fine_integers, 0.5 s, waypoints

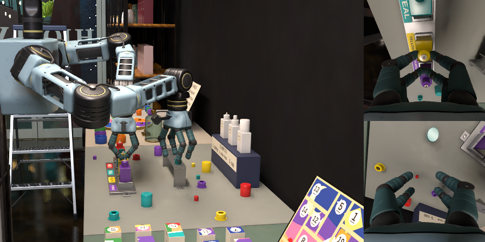R 482 -269 150, 0 0 -100, -50 86 0, 42, tips 19 -29 131, 19 29 131, -19 29 131, -19 -29 131. L 335 -75 96, -1 -2 -100, 100 -7 -1, 17, tips 18 16 130, 19 -17 131, -19 -7 127, -19 6 127. Base. Camera 238 -1669 523, 18 97 -19, 98 -18 2
48161,-26930,14973,-8157,30288,-8,4241,1859,-2930,13110,1857,2931,13083,-1857,2907,13115,-1857,-2934,13081,33533,-7479,9581,22960,21398,-350,1707,1848,1605,13026,1857,-1722,13089,-1857,-657,12721,-1857,563,12671,0,0,0

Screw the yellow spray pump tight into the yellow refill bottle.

48189,-26895,15002,-8160,30290,-16,4252,1863,-2924,13114,1857,2941,13077,-1857,2879,13071,-1857,-2895,13100,31930,-6059,9518,31335,3610,-298,217,1849,505,12644,1857,76,12390,-1857,-62,12465,-1857,-57,12385,-17,-1,1
